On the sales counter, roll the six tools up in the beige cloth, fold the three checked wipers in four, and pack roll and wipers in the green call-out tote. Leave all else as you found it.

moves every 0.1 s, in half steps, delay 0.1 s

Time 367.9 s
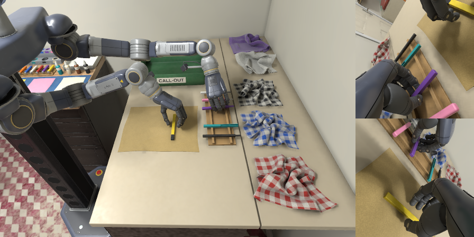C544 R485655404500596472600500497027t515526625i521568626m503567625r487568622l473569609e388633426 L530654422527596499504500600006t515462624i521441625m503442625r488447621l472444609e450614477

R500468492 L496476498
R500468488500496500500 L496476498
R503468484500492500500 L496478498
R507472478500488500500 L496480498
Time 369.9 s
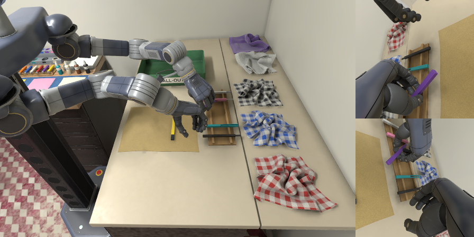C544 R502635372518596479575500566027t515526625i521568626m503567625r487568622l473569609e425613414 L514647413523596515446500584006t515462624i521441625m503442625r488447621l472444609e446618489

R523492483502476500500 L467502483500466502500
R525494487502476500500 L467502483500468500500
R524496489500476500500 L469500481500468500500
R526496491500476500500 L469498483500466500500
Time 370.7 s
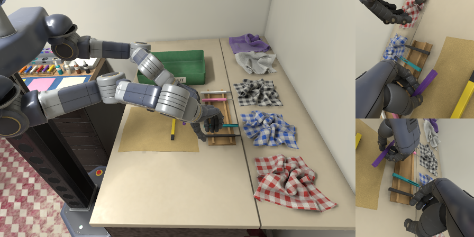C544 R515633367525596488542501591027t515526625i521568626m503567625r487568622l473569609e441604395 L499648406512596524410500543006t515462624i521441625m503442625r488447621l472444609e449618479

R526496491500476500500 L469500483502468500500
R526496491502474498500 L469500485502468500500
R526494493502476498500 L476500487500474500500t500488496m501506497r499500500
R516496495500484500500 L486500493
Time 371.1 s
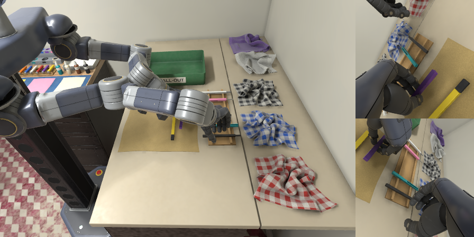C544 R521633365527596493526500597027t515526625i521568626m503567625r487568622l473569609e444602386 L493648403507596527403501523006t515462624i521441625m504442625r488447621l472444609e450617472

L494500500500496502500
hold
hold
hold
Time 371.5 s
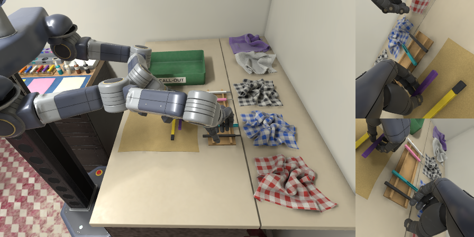C544 R523632365527596494521500598027t515526625i521568626m503567625r487568622l473569609e446600381 L492648402505596527402500519006t515463624i521441625m504442625r487447621l472444609e450617469

hold
hold
R496500504 L500500502
hold
R498498502
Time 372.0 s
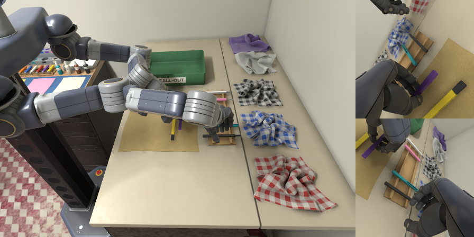C544 R523633365527596494521500598027t515526625i521568626m503567625r487568622l473569609e446600382 L493648402505596527402500519006t515463624i521441625m504442625r487447621l472444609e450617469

hold
hold
hold
R498496500500500498500
R502490500500500496500
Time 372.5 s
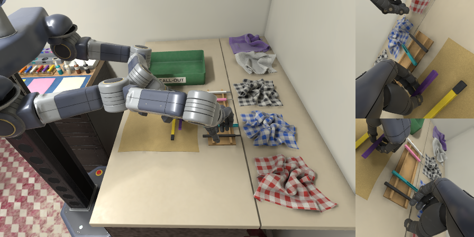C544 R523633365527596494521500598027t515526625i521568626m503567625r487568622l473569609e446600382 L493648402505596527402500519006t515463624i521441625m504442625r487447621l472444609e450617469

R506482498498500494500
R510476496498500492500e503504486
R512470496498500490500e505506482
R514466497496500488500e507506480
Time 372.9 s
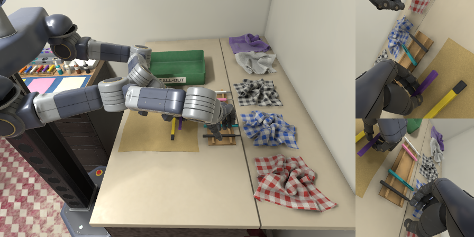C544 R525629365531595493521500598027t515526625i521568626m503567625r487568622l473569609e446600381 L493648402505596527402500519006t515463624i521441625m504442625r487447621l472444609e450617469

R518460499497500486500e503506482 L498498502
R518456501497500484500e505506480
R518452505497498484500e503506478
R518452507497496484500e503506474
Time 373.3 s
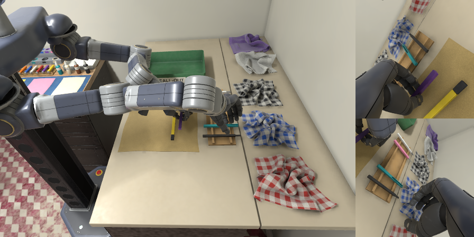C544 R530620364541591491521500598027t515526625i521568626m503567625r487568622l473569609e447601378 L493648403505596527402500519006t515463624i521441625m504442625r487447621l472444609e450617469

R518452511497496484500e503508470
R515456517497494484500e505508468
R511460520497492486500e505504468
R509464524496490488500e503502466
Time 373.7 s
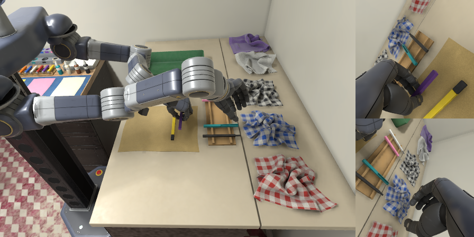C544 R534610367551585490518501598027t515526625i521568626m503567625r487568622l473569609e448603372 L493648403505596527402500519006t515463624i521441625m504442625r487447621l472444609e450617469

R507470528498490490500e501504464
R503480530498490492500e503504462
R501490532498490496500e501502464
R497500530498490500500e497504464
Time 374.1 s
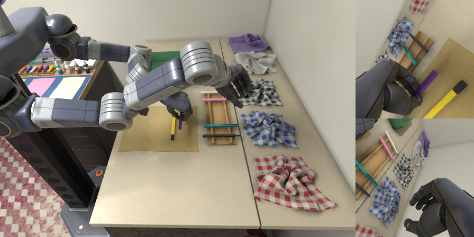C544 R537603373558581492510503599027t515526625i521568626m503567625r487568622l473569609e448604364 L493648403505596527402500519006t515463624i521441625m504442625r487447621l472444609e450617469

R495508530498490502500e497502462
R493518528500490504500e499500464
R491526524500492506500e497502464
R489532522502492510500e497496466
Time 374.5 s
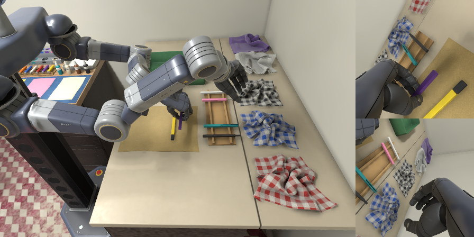C544 R536606380557582495502505600027t515526625i521568626m503567625r487568622l473569609e448605354 L493648403505596527402500519006t515463624i521441625m504442625r487447621l472444609e450617469

R487538518502494512500e497496468
R488540510502496512500e495496466
R486542505503498514500e495496470
R486542501503500516500e495494478
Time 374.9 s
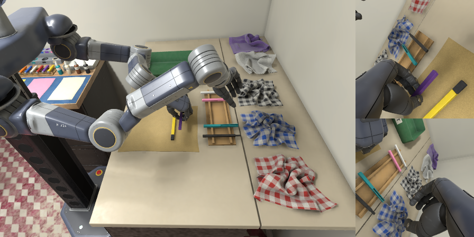C544 R534614383550586497498505600027t515526625i521568626m503567625r487568622l473569609e447605349 L493648403505596527402500519006t515463624i521441625m504442625r487447621l472444609e450617469

R486542497503502514500e497496478
R486540495503502514500e495494478
R486538493501504514500e497492482
R488534492502504512500e497494486
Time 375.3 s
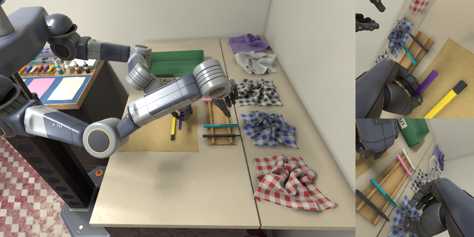C544 R531625382538592498499502600027t515526625i521568626m503567625r487568622l473569609e446605341 L493648403505596527402500519006t515463624i521441625m504442625r487447621l472444609e450617469

R488530490504504510500e499494486
R490526492504504510500e498494492
R490520492502504508500e500494494
R492516494502504506500e498496494
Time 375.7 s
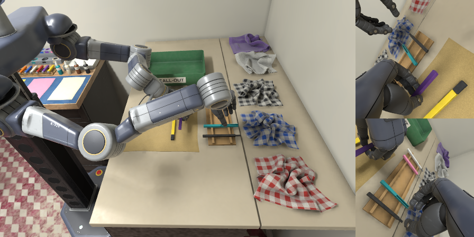C544 R529632380531595499502500600027t515526625i521568626m503567625r487568622l473569609e445604339 L493648402505596527402500519006t515463624i521441625m504442625r487447621l472444609e450617469

R494510496502502504500
R494506498
R494502500500500502500
hold
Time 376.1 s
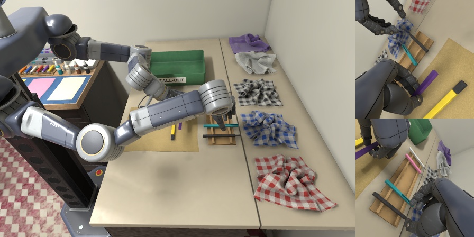C544 R528634379528596499504500600027t515526625i521568626m503567625r487568622l473569609e445604337 L493648402505596527402500519006t515463624i521441625m504442625r487447621l472444609e450617469

hold
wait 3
R496498504
hold
R496498502
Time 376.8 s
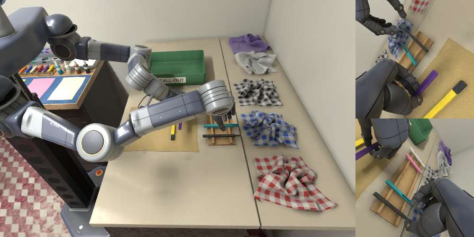C544 R528635379527596499504500600027t515526625i521568626m503567625r487568622l473569609e445604337 L493648402505596527402500519006t515463624i521441625m504442625r487447621l472444609e450617469

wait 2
R498502508 L496500500500500498500
R497508516 L494502500
R497516528 L492504500
R499522538 L490506498500498500500
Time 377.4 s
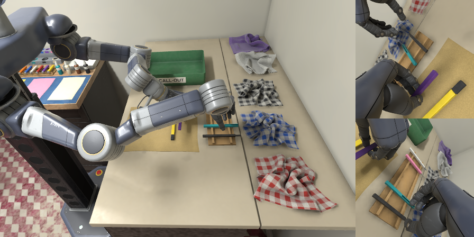C544 R528636381527596499504500600027t515526625i521568626m503567625r487568622l473569609e445605339 L492649402506596527402500519006t515463624i521441625m504442625r487447621l472444609e450618469

R498528546 L486510495
R498532550 L486512495500498500500
R498532546 L486512495500498500500
R499532538 L486510495500498500500
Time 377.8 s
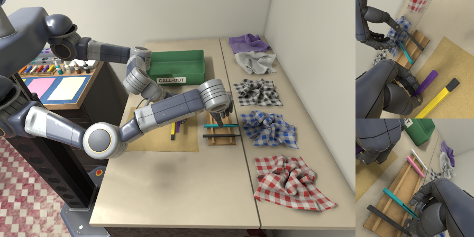C544 R529642390527596499504500600027t515526625i521568626m503567625r487568622l473569609e446608343 L490651401505596527402500518006t515463624i521441625m504442625r487447621l472444609e450619468

R499530526 L488510498
R497528516500500498500e500508506 L492512500502498500500
R496526506 L496510500
R498522500 L498508500t500489497i500508497m500505498
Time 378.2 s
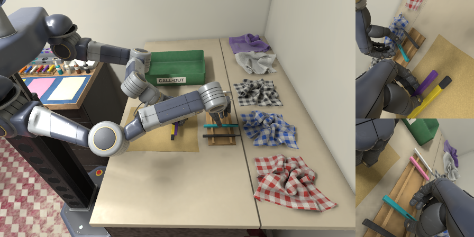C544 R529649396527596499504500600027t515526625i521568626m503567625r487568622l473569609e446611345 L488654401505596528401500516006t515463624i521441625m504442625r487447621l472444609e449621467

R498520500 L498508500
R496518502 L498506502
R496512502 L498504502
R496506500 Le502494504
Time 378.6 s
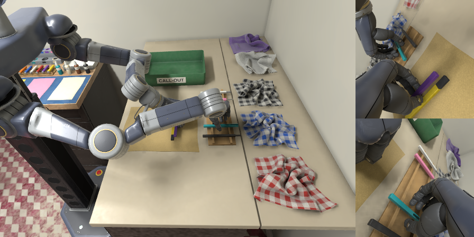C544 R529654396528596499504500600027t515526625i521568626m503567625r487568622l473569609e445613345 L488655400505596528401500516007t515463625i521442624m504442625r487447621l472444609e449621467

hold
R498500500
hold
hold
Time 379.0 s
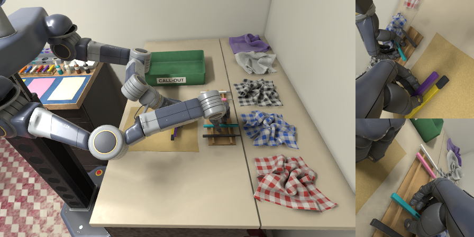C544 R529655396528596499504500600027t515526625i521568626m503567625r487568622l473569609e445614345 L488655400504596528401500516006t515463624i521442625m504442625r487447621l472444609e449620467

L498498502
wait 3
Rt500504500i500496500m501498500r500497500l500498500 L498500500t501489496i499506498m500504498
Rt500506500i500493500m501495500r500495500l500496500 Lt500495499i500502499m500502499
Rt500506500r500495500l500496500 Lt500501500i500499500m500499500r500499500
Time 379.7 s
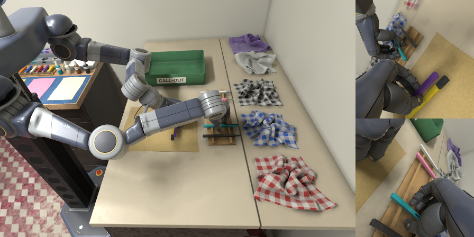C544 R529655396528596499504500600024t515528625i521566626m504567625r487566622l473568609e445614345 L488655400504596528401500516007t515463624i521441624m504442625r487447621l472444609e449620467

Rt500506499i500493499m500495500r500495500l500496500 Lt500502500i500498500m500498500r500498500l500498500
Rt500505500i500493500m500495500r500495500l500496500 Lt500503500i500497500m500497500r500496500l500496500
Rt500505500i500494500m500495500r500495500l500496500 Lt500504500i500496500m500496500r500495500l500495500
Ri500495500m500495500r500495500l500496500 Lt501510500i500493501m500494500r500491500l500490500
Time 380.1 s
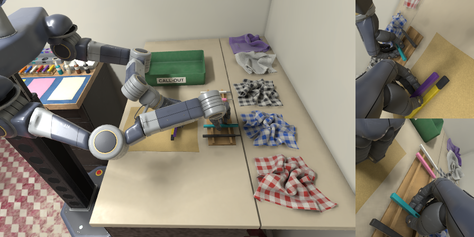C544 R529655396528596499504500600011t515534624i521558625m504561625r487561622l473564609e445614345 L488655400504596528401500516011t514465624i521439625m504440625r487445621l472442609e449620467

Rt500499500i500499499m500495500r500495500l500496500 Lt501510500i500495501r500491500l500491500
Rm500495500r500495500l500496500 Lt501509500i500498501r500492500
Rt500507498i500495498m500500499r500494500l500492500 Lt500503500r500496500
Rt501514496i500492498m500500499 Lt500499500i500501500
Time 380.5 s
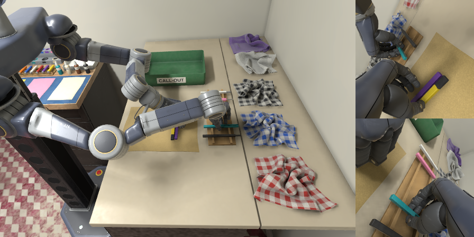C544 R529655396528596499504500600008t515533625i521556625m504556626r487555622l472559609e445614345 L488656400504596528401500516026t515475624i521433626m504434625r487435621l472432609e449620467

Rt502519494i499491498m500500499 Lt500497500
Ri499491497m500497498r501497499
Rt501516495i499490497
Rt501515495i500489496
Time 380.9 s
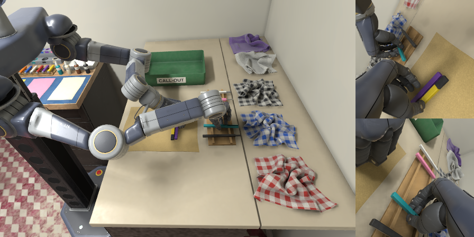C544 R529655396528596499504500600006t515536624i521556626m504557625r487552622l472552609e445614345 L488655400504596528401500516025t515473624i521434626m504434625r487433621l472432609e449620467

Rm500497499
hold
hold
R496498500 L498496502
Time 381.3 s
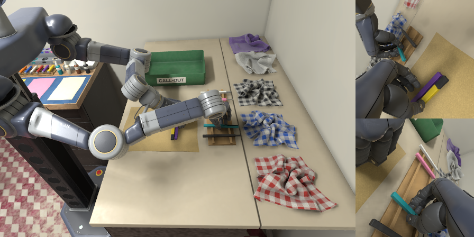C544 R529655396528596499504500600005t516536625i522556626m504556625r487551622l472552609e445614345 L488655400504596528401500516024t515473624i521434626m504434625r487433621l472432609e449620467

R496496500
R496490502 L498490502
R496484502 L498482502
R498480502 L498476504
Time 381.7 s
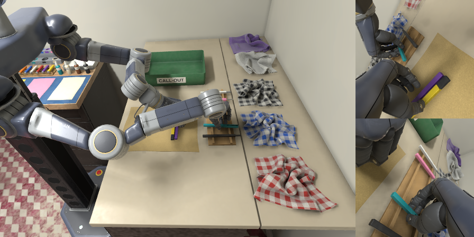C544 R529653396528596499504500600005t516536625i522556626m504556625r488551622l472552609e445613345 L488653401505596528401500516024t515473624i521434626m504434625r487433621l472432609e450620467

R498478500 L498474506500502500500
R496476502 L502472512500506500500
R496478502 L507474516500508500500
R496480502 L511478520498512498500
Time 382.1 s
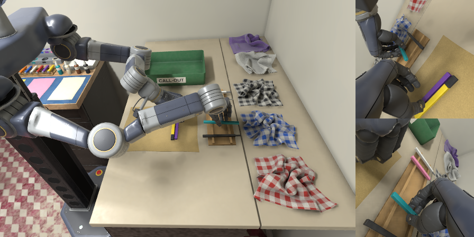C544 R529649396528596499504500600005t516536625i522556626m504557625r488551622l472552609e446612345 L489648402505596528402500519024t515473624i521434626m504434625r487433621l472432609e450618469

R496484500 L513482525498516500500
R496488500i498488496 L515486531500518500500
R496492502500502500500 L519488535500522500500
R494496502498506500500 L521490537500524500500e492496552
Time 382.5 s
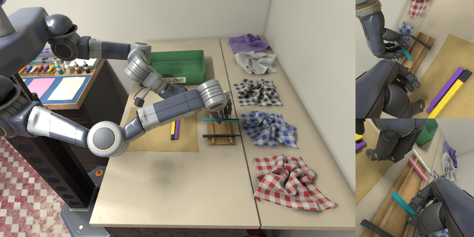C544 R529646396528596499504500600005t516536625i521556626m504557625r488551622l472552609e446610345 L493645408509596526405501531024t515473624i521434626m504434625r487433621l472432609e450617476

R490500502498510500500 L521490537500524500500
R484500503500516500500 L521492537500522500500
R478498505500522500500 L519492535500522500500
R474500505500528500500 L519490535500524500500
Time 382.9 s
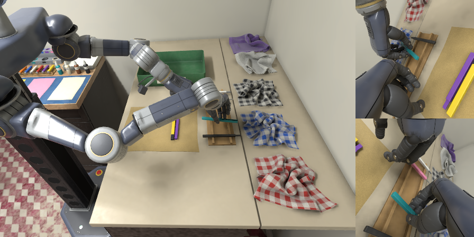C544 R526646397527596495517501599005t515536625i521556627m504556625r488551622l472552609e444614340 L498643417514596524413500550024t515473624i521434626m504434625r487433621l472432609e446617490

R472502507500532500500e483512465 L521490537498524500500
R470502507500532500500 L521492537498524500500
R470500507500532500500 L521492535500524500500
R470500507500534500500 L521494531500522500500
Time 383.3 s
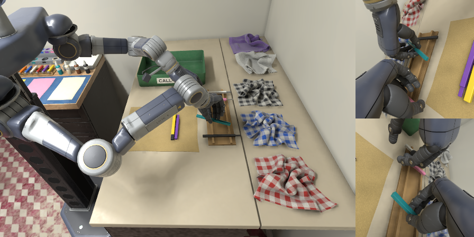C544 R521647398526596489537501593005t515536625i521556627m504556625r488551622l472552609e441616334 L503641424518596521423500564024t515473624i521434626m504434625r487433621l472432609e443618496

R472500507500534500500 L523496527500522498500
R472500507502532500500 L521498523500524498500
R472500507502532500500 L521498521500524500500
R472500507500534500500 L521500515500524500500e498494508
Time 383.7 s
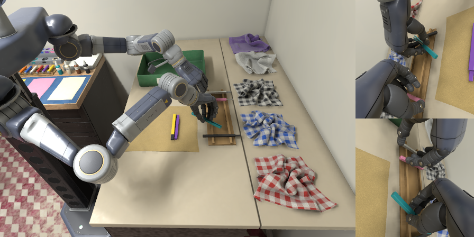C544 R514647399522596483562500578005t515536625i521556627m504556625r488551622l472552609e439617330 L509641430522596517437501578024t515473624i521434626m504434625r487433621l472432609e441619502

R472502507498534500500t500514496i499487495 L522502509500524500500
R472500507500532500500e506492506 L522504507500522500500
R472500507500532500500 L522504505500522500500
R472500505500534500500 L522504505500524500500
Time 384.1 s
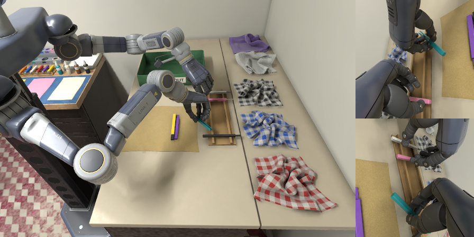C544 R509647401518596478578500563006t515535625i521555626m504556625r488551622l472552609e439617330 L514642432524596514450500587024t515473624i521434626m504434625r487433621l472432609e441618502

R472500507500534502500 L522502505500524500500
R472500507500532502500 L522504505500524498500
R472500507500532500500 L522504507500524498500
R472502507498534500500 L522504507500524500500
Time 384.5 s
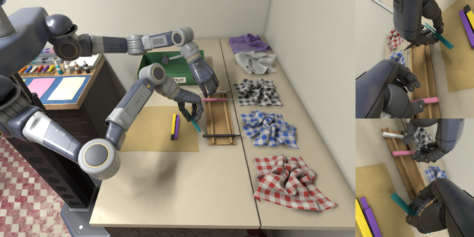C544 R502648402510596474593500538006t515535625i521555626m504556625r488551622l472552609e441617335 L520643433527596508470500595024t515473624i521434626m504434625r487433621l472432609e443618498

R472502505498534500500t501515495m500498499 L522502505500524500500
R472500505500532500500e511494526 L524504505500522500500
R472500505500532500500e511494528 L524504507500522500500
R474502505498530500500e509498530 L520504505500522498500
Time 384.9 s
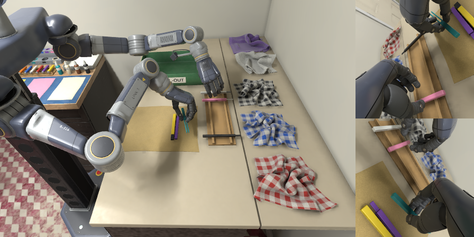C544 R496648403504596472599500513006t515535625i521555626m504556625r488551622l472552609e444616341 L526644434527596503487501599024t515473624i521434626m504434625r487433621l472432609e446615492

R478506505500526500500e507502528 L518502505500520498500
R482508503500520500500 L516502505502518500500
R486508501500514502500 L512500502500514500500
R492506500 L506500500500510500500
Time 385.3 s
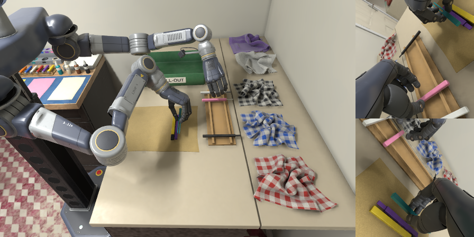C544 R492650404499596472600500498006t515535625i521555626m504556625r488551622l472552609e444617344 L530645435528596500500500600024t515473624i521434626m504434625r487433621l472432609e448612488

R496506500500502500500 L504500500500506500500
R498504500
hold
hold
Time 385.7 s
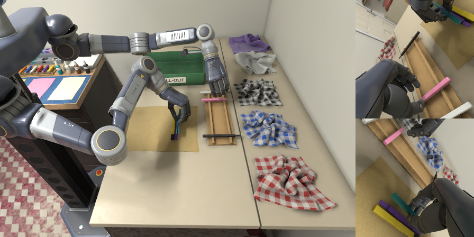C544 R491651404498596472600500496006t515535625i521555626m504556625r488551622l472552609e444617345 L531645435528596498504501600024t515473624i521434626m504434625r487433621l472432609e450610484

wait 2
R498500498
R498500496
Rt502515495m500499499r500499500
R498498498 L496498500
hold
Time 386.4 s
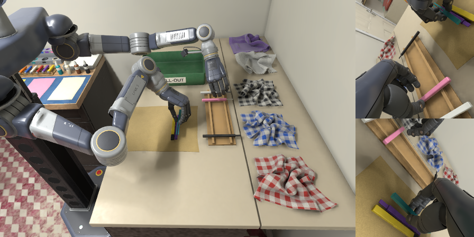C544 R492651404498596472600500496006t515535625i521555626m504556625r488551622l472552609e444618345 L531645435528596498504501600024t515473624i521434626m504434625r487433621l472432609e450610484

hold
R498500500 L496502500
L496504500
R498502500 L498508500
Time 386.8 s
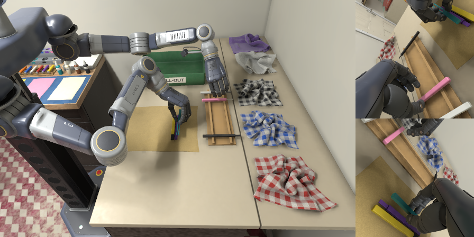C544 R492651404498596472600500496006t515536625i521555626m504557625r487551622l472552609e444618345 L531645435528596498504501600024t515473624i521434626m504434625r487433621l472432609e450610484

R498504498 L498512498
R500508498500498500500 L496518498
R500508498 L496520498502502500500
R498508500500498498500 L496520498
